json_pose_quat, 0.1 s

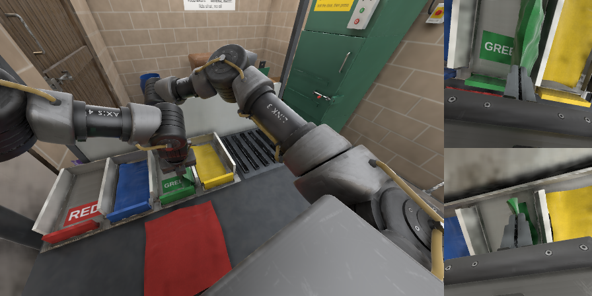R 700 -128 109, 34 -6 -94, -16 -99 0, 2. L 510 -97 108, 33 -5 -94, -15 -99 0, 2. Base. Head -32 43. Camera 121 -44 564, 62 -38 -68, -52 -85 0
{"right": {"position": [0.700, -0.128, 0.109], "rotation": [0.014, 0.982, -0.080, 0.173], "gripper": 0.002}, "left": {"position": [0.510, -0.097, 0.108], "rotation": [0.011, 0.982, -0.077, 0.171], "gripper": 0.002}, "base": [0.000, 0.000, 0.000], "head": [-0.551, 0.749]}

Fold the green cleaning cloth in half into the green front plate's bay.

{"right": {"position": [0.702, -0.118, 0.099], "rotation": [0.015, 0.981, -0.081, 0.173], "gripper": 0.006}, "left": {"position": [0.512, -0.087, 0.099], "rotation": [0.011, 0.982, -0.076, 0.171], "gripper": 0.000}, "head": [-0.549, 0.749]}
